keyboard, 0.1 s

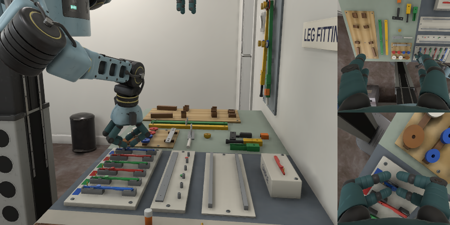R -126 302 879, -9 98 18, 89 0 46, 8, tips 19 -12 109, 19 12 109, -19 12 109, -19 -12 109. L 59 -93 1084, 0 100 0, -13 0 -99, 112, tips 19 66 131, 19 -66 131, -19 -66 131, -19 66 131. Base. Camera 316, 0 23 97, 100 1 0

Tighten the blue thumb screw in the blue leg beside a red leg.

R> a3 r1 s3 q13 l1 x1
